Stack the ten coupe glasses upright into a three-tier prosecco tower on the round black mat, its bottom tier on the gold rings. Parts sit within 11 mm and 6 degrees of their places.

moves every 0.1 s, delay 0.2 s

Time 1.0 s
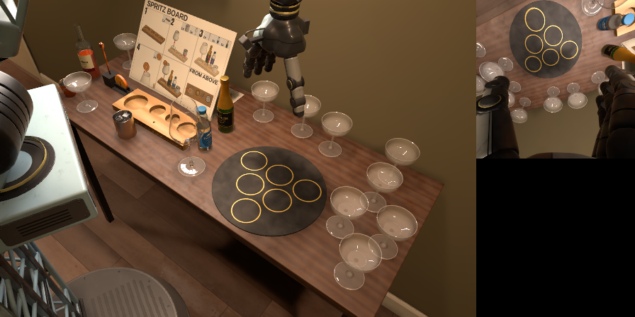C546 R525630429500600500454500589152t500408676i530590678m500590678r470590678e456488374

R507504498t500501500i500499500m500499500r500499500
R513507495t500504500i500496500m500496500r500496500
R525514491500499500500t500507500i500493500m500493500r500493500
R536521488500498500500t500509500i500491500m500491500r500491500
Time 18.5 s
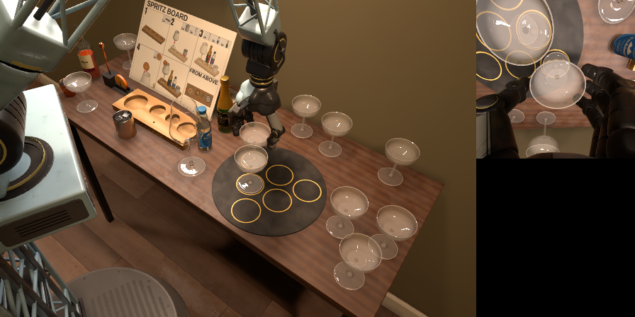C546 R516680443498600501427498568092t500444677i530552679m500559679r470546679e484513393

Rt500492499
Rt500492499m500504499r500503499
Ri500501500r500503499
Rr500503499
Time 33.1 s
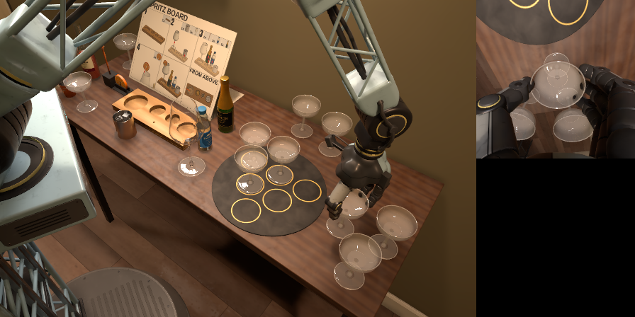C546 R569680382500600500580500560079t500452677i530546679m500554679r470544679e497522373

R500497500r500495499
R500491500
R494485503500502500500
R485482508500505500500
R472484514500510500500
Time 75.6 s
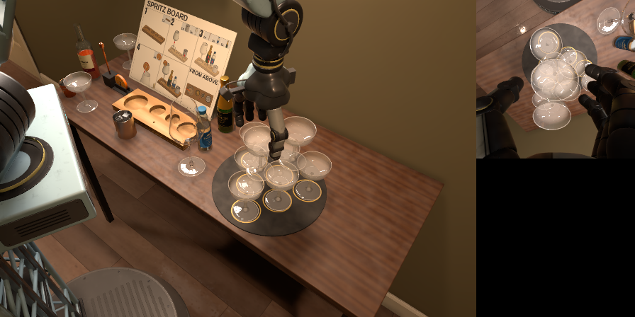C546 R515643407500600502461498592111t500432676i530556678m500566678r470556678e454486364

R467491541500504499500
R465492543500505499500
R465493543500506500500
R465495543501506500500
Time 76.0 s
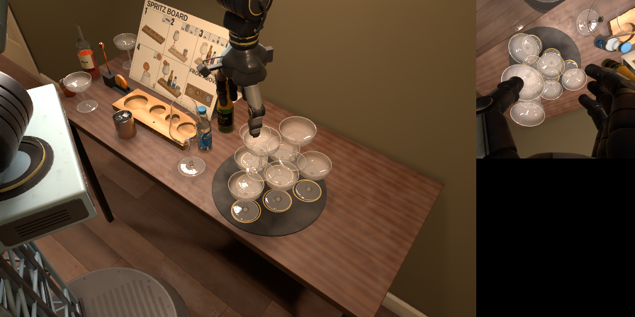C546 R502639424502600502466499594111t500432676i530556678m500566678r470556678e446483372

R465495543501506499500
R465495543500506499500
R464496543500507499500
R465498544501507499500
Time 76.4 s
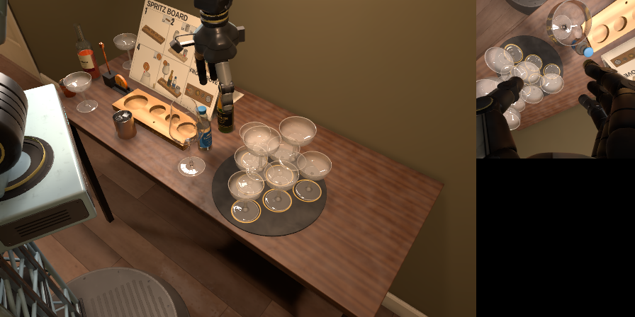C546 R490637440503600502474499596111t500432676i530556678m500566678r470556678e442482378

R464498543501506499500
R464498543501506500500
R464498543500506500500
R464499543500506499500
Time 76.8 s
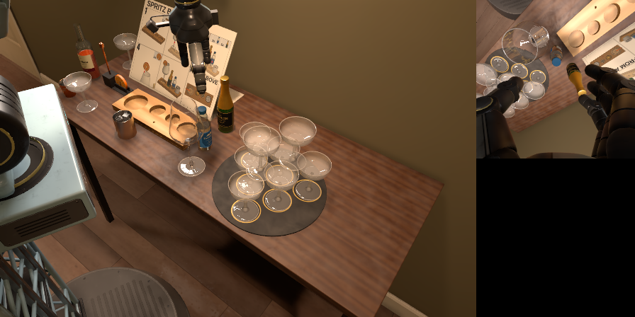C546 R473636461505600502485499599111t500432676i530556678m500566678r470556678e436482389

R463500542501506499500
R463501542501506499500
R464501542500506499500
R464501543500506499500
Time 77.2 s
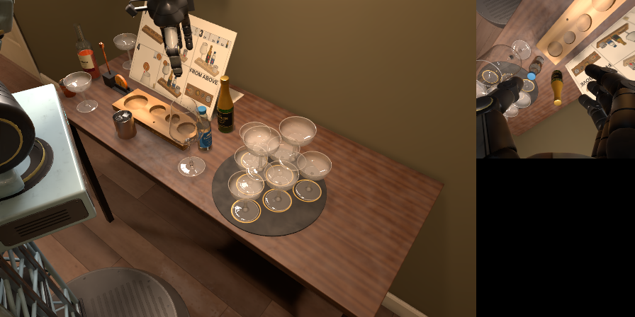C546 R458636479507600501494499600111t500432676i530556678m500566678r470556678e433485400

R463502543501506499500
R463502542501506499500
R464502542500507499500
R464503542500507499500e492515532
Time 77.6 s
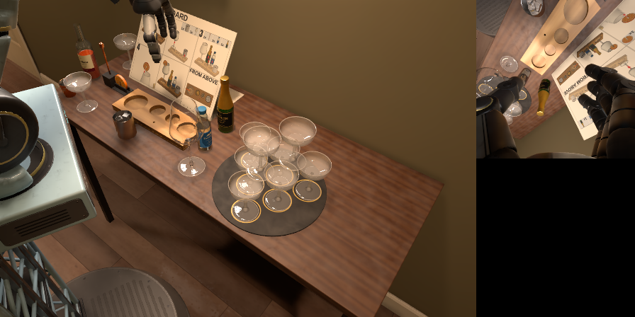C546 R443637497509600500503499600111t500432676i530556678m500566678r470556678e430489413

R463504542500506499500
R463504541501506499500
R463504542501506499500
R463504542500506499500
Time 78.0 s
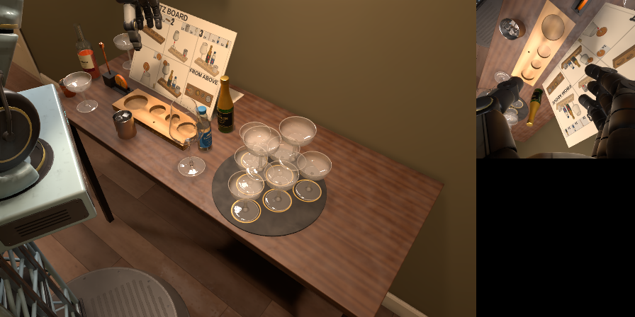C546 R430638513510599499512500599111t500432676i530556678m500566678r470556678e427494424

R464504542500506499500
R464505542501506499500
R463505542501506498500
R464505542500506498500
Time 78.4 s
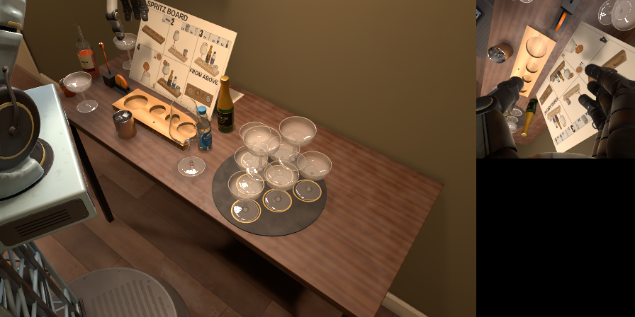C546 R413640533511599497522500597111t500432676i530556678m500566678r470556678e418505442

R464505542500506499500
R465506543500506499500
R467508543501506499500
R473516543501506499500
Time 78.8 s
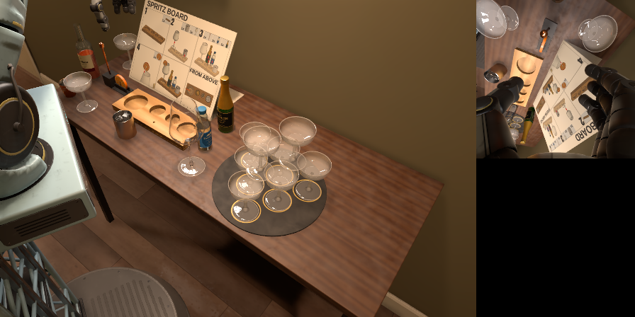C546 R398642551513599495531501595111t500432676i530556678m500566678r470556678e409518456

R481525542500506499500
R492536537500506499500
R501543531501507499500
R509545524501506499500
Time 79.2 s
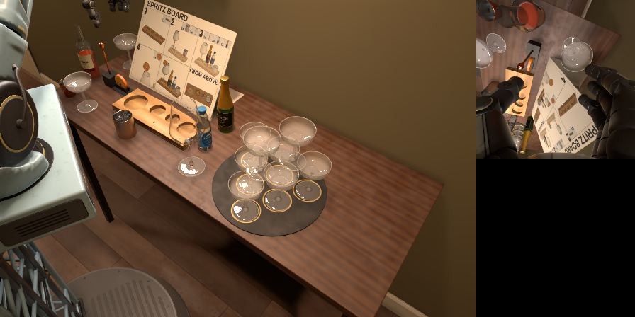C546 R390652569514599493540501592111t500432676i530556678m500566678r470556678e401538470

R512542519501505499500
R510533513501504499500
R507521507
R504509502501501500500
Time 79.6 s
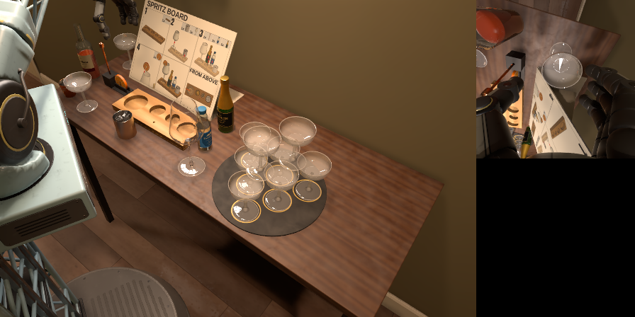C546 R393667577515599491547501588111t500432676i530556678m500566678r470556678e400553477

hold
hold
hold
hold
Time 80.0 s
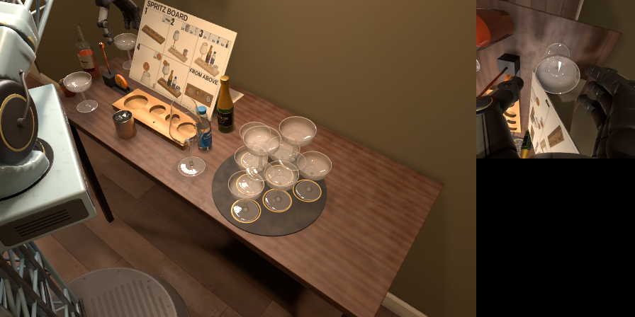C546 R394671578515599491548501587111t500432676i530556678m500566678r470556678e400559479

hold
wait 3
R501504500
R502510500e503507502
R502516500e505510502
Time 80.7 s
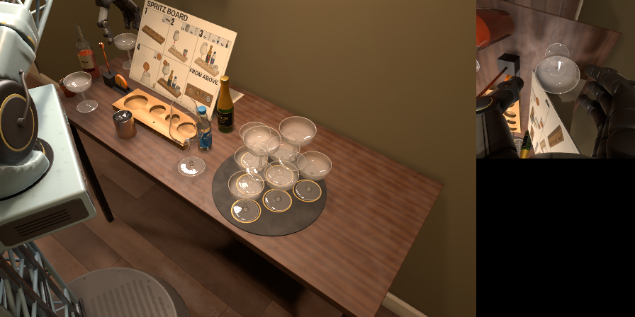C546 R394671578515599492548500588111t500432676i530556678m500566678r470556678e400558479

R501519499
R501516499
R500510500
R500504500
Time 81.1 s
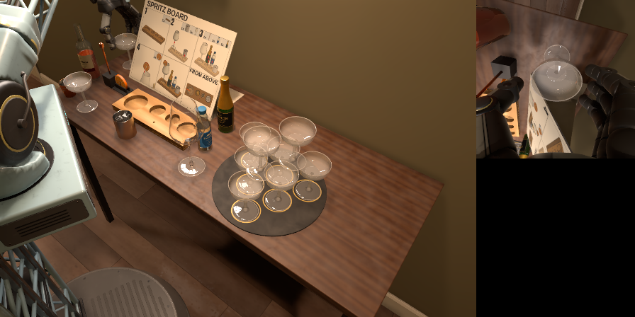C546 R395679578515599491548501588111t500432676i530556678m500566678r470556678e401563480

hold
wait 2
Rt500508501i500494500m500494501r500494500
hold
Rt500508501m500494501r500494500
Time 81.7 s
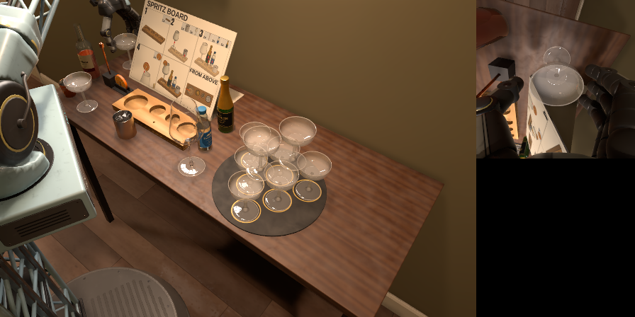C546 R395680578515599492548500588110t500433676i530556678m500566678r470556678e401564480

Rt500508500i500495500m500494500r500495500
Rt500508500m500494500r500496500
Rt500509500i500496500m500494500r500496500
Rt500509500i500496500m500494500r500496500
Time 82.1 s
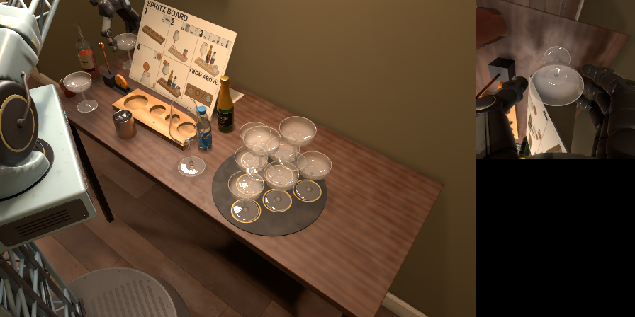C546 R395680578515599492548500588093t500442677i530549678m500558679r470549678e401564480

Rt500509500m500494500
Rt500509500i500497501m500494500r500497501
Rt500509500i500497501
Rt500508499i500496500m500494500r500496500
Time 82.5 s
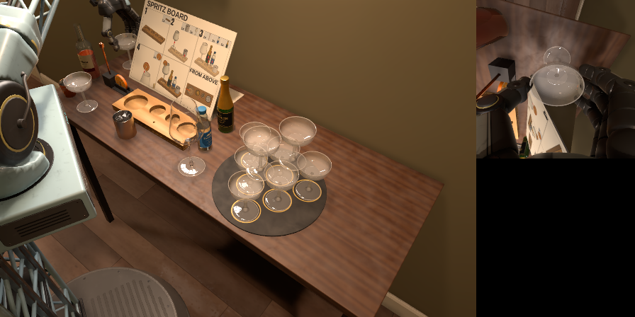C546 R395680578515599492548500588081t500449677i530545678m500554679r470547679e401564480

Ri500495500
R500499500i500495500
R500493500
R500484500
R497468499
R493455498
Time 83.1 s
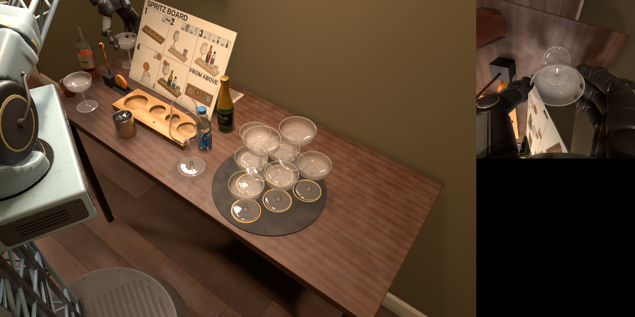C546 R395677578515599492548500588081t500450677i530543679m500554679r470547679e401562480

R489447494
R488446490
R493448481
R501452472
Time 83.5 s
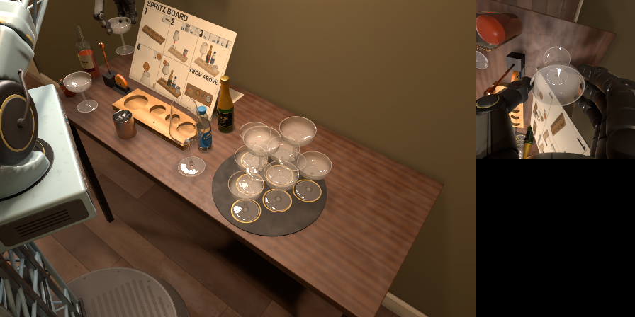C546 R392660577515599492548500587081t500450677i530543679m500554679r470547679e400553477

R512460463
R521468459
R528476457499501500500
R532481456499502500500
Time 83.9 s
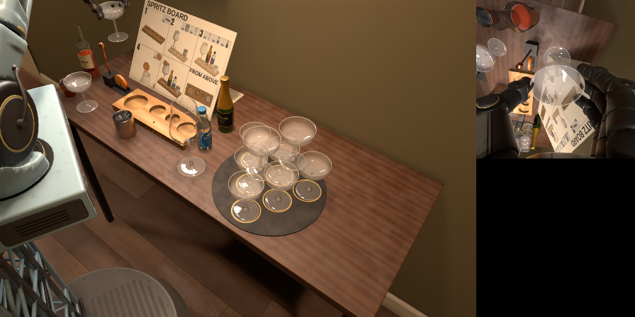C546 R395641562515599493548499588081t500450677i530543679m500554679r470547679e403527463

R536485456499503500500
R537488457499503500500e521468468
R537490457499504500500
R538491457499504500500
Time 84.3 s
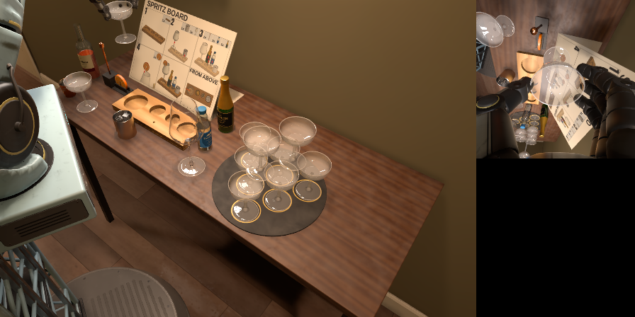C546 R408634544515599492551499586081t500450677i530543679m500554679r470547679e411511449

R539492458499504500500
R539494459499504500500
R539495459499504500500
R539495458500504500500
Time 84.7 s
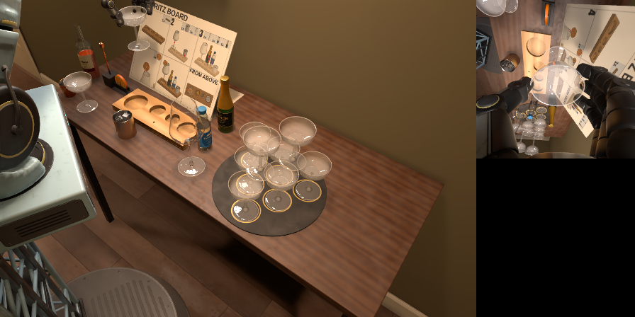C546 R424632526514599491556499583081t500450677i530543679m500554679r470547679e417500436

R540496458500504500500
R540497459499504500500
R540498460499504500500
R540498460499504500500
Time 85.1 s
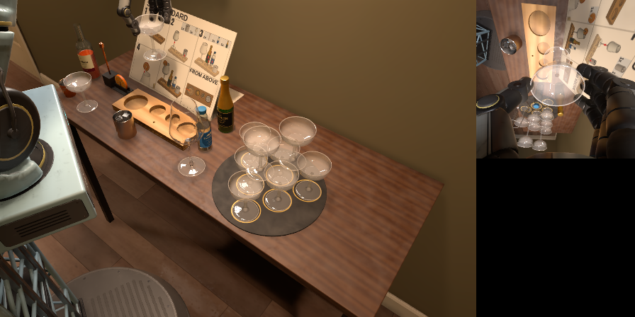C546 R440630508513599491560499580081t500450677i530543679m500554679r470547679e421493423

R540498459500504500500
R540499459500504499500
R540500460499504499500
R541501460499504500500
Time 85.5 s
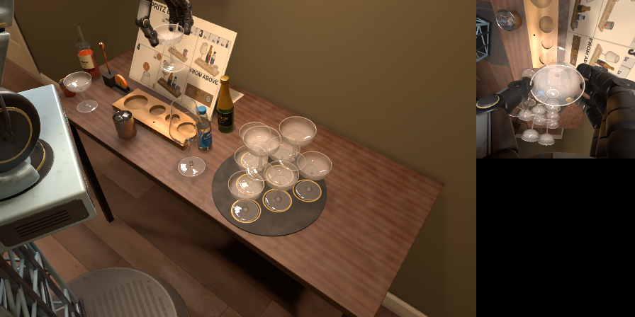C546 R457630491513599490565499576081t500450677i530543679m500554679r470547679e425488413

R541502460499505500500
R541502460500504500500
R540504460500504500500
R541506460500504499500
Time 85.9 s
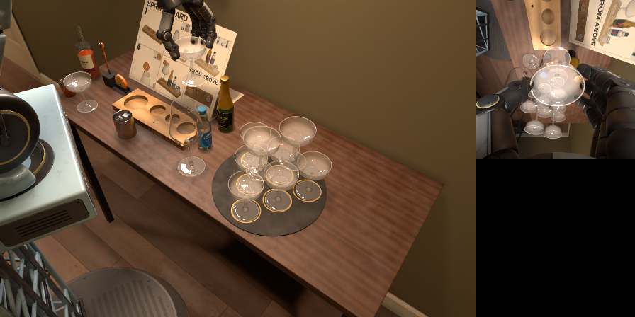C546 R472631476512599489569500572081t500450677i530543679m500554679r470546679e428486407

R542507462500504499500
R541508462500504500500
R541511462500504500500
R541513463499504499500
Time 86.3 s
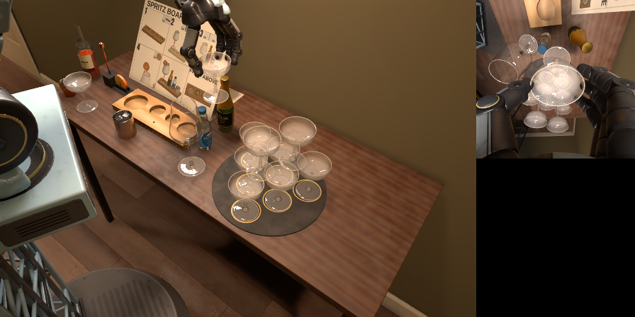C546 R491634457511599489573499568081t500450677i530543679m500554679r470547679e434485400

R541515464499504499500
R540516465500504499500
R539516466500504499500
R535515469500503500500
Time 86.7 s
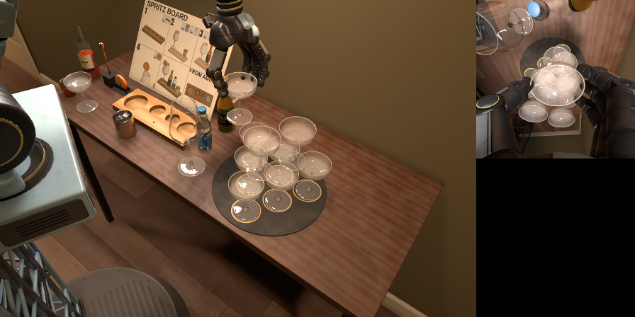C546 R508640442511599487577499564081t500450677i530543679m500554679r470546679e443487398

R527511477500502500500
R517507485500502499500
R507502494
hold
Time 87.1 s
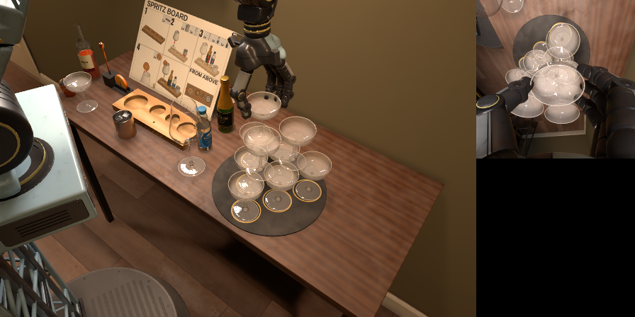C546 R519646431510599487580500561081t500450677i530543679m500554679r470546679e450490397

R500499500
hold
R500500499
R500504498
R500509495
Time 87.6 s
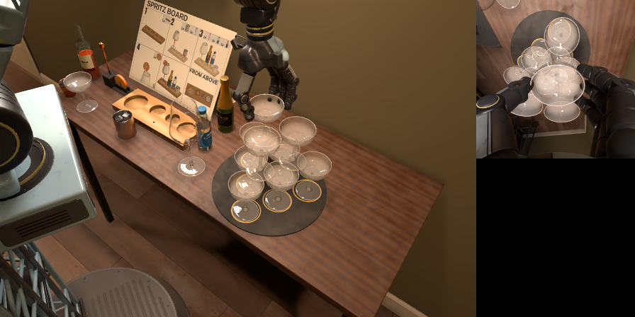C546 R520646431511599487580499560081t500450677i530543679m500554679r470546679e450490397

R499511495
R499509496
R500505498
R500503499
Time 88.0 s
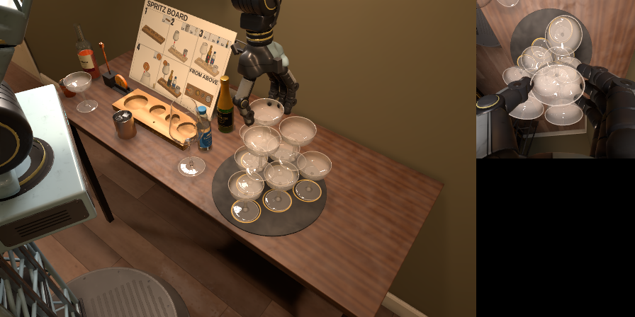C546 R519649430511599487580499560081t500450677i530543679m500554679r470546679e452492398

hold
hold
Rt500491500i500506500m500506500r500506500
Rt500492500
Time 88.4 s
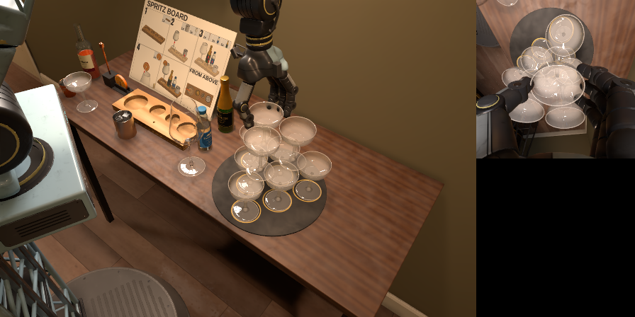C546 R519650429511599487580499560081t500450677i530543679m500554679r470547679e453492398

Rt500492500i500506500m500506500r500506500
Rt500492499i500506500m500506499r500505500
Rt500492500i500505500m500506500r500504500
Rt500492499m500505499r500503499
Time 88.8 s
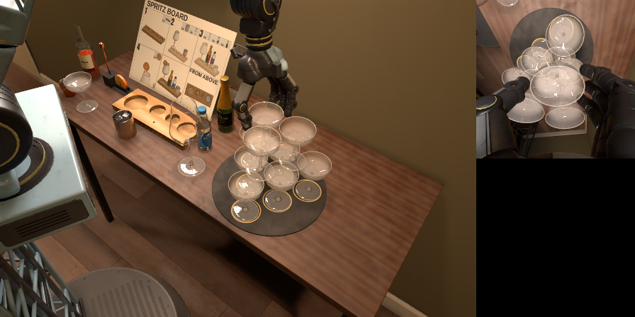C546 R519651429511599487580499560096t500441677i530549679m500561679r470553679e453492398

Ri500503499m500504499r500502499
Rt500495499i500503499
Rt500497500i500503499
Ri500503499
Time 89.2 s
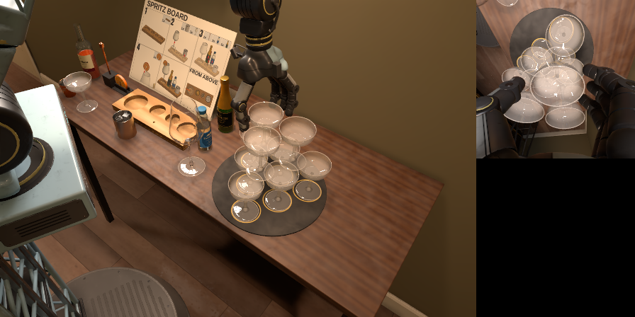C546 R519651429511599487580499560109t500434676i530554679m500566678r470556678e453492398

hold
Ri500501500
R500499500
R500494500t500501500
R500487500
R497480501
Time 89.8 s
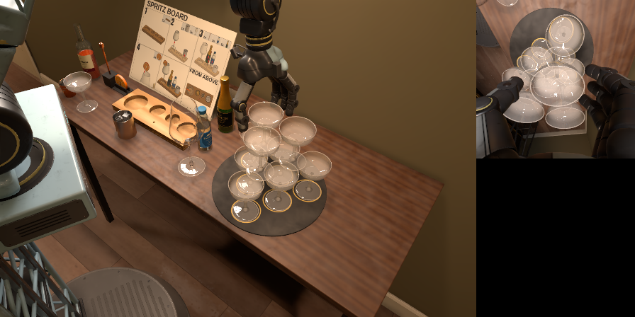C546 R519650429511599487580499560111t500432676i530557678m500567678r470556678e452492398

R491478504
R478480512500500501500
R465484519501500501500
R456489523501500501500
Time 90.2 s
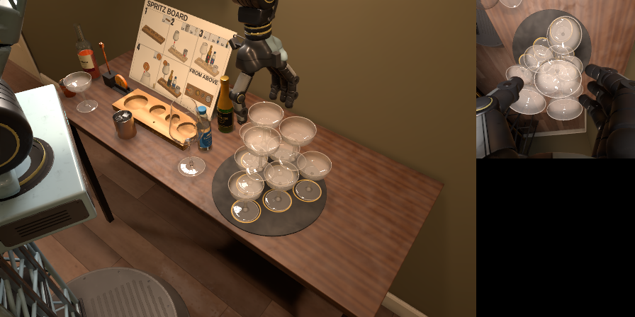C546 R517642430511599487580499560111t500433676i530557678m500567678r470556678e446487395

R452493524501500502500
R452496525
R452498526501500502500
R451499526
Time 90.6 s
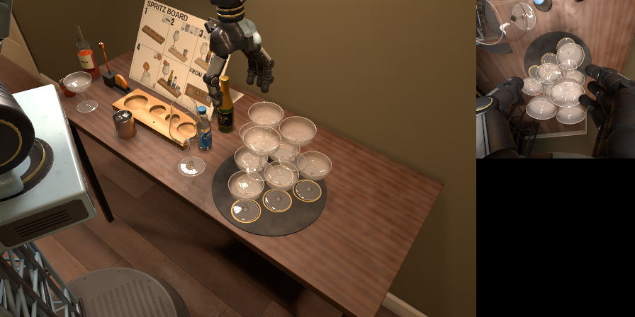C546 R499638440510599489580499560111t500433676i530557678m500567678r470556678e435484395

R451501525501500502500
R451502525502500502500
R451504525
R452506525
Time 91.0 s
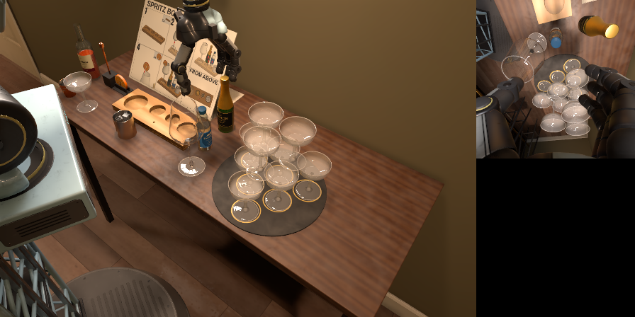C546 R481638450509599490580499560111t500433676i530557678m500567678r470556678e430483396

R452510525501500502500
R453512525502500502500
R453513524502500502500
R452514524
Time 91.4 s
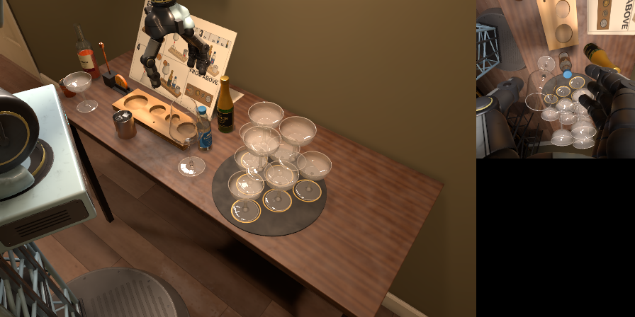C546 R458641463507599492580499560111t500433676i530557678m500567678r470556678e424483403

R453516524501500502500e495508521
R453516524502500502500e495508522
R453516523e492509523
R453515524502500501500
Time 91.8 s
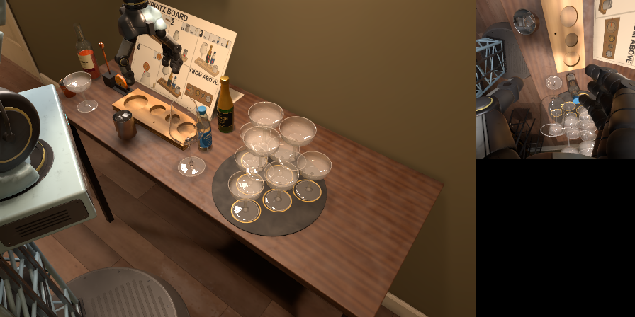C546 R438647473505600493580500560111t500433676i530557678m500567678r470556678e421486412

R453515524
R453515524502500502500
R453516523
R453515524502500502500
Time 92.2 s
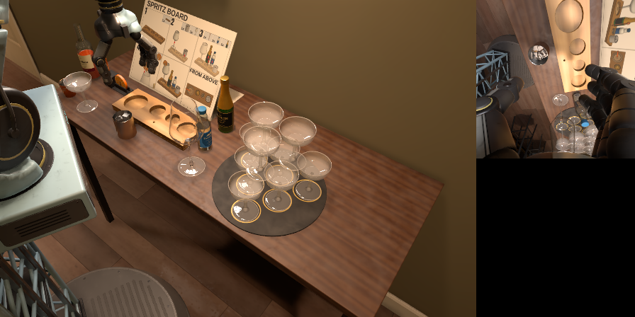C546 R421653482505600495580499560111t500433676i530556678m500567678r470556678e416490420

R453515523
R453515523502499501500
R454516523502499501500
R453516524502500502500
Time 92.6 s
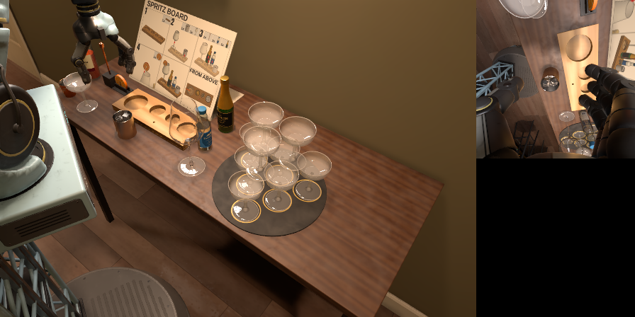C546 R399660494503600496580500560111t500433676i530556678m500567678r470556678e407497433

R454515523
R457514522502500501500
R461513519502500501500
R471509514
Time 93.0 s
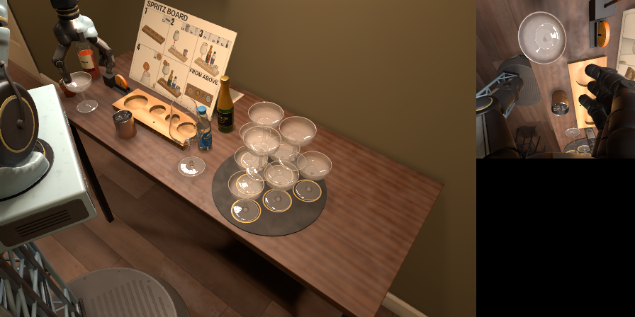C546 R380667504501600498580500560111t500433676i530556678m500567678r470556678e397505443

R481506509
R491502504
hold
hold
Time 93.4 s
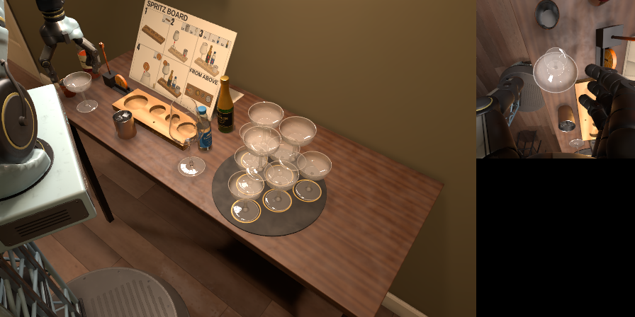C546 R369671510501600499580500560111t500433676i530556678m500567678r470556678e392508447

hold
R500506501
R501512501
R501517501
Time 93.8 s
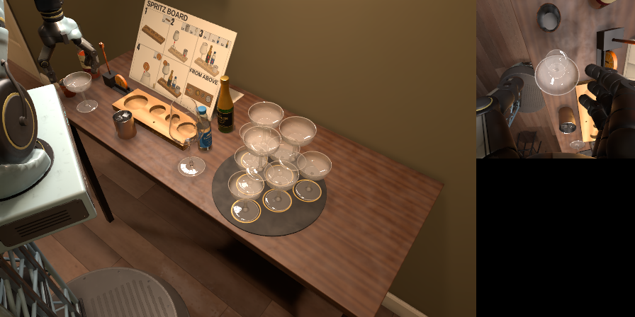C546 R369671510500600500580500560111t500433676i530556678m500567678r470556678e392509447

R501519500
R500516500
R500511500
R500505499
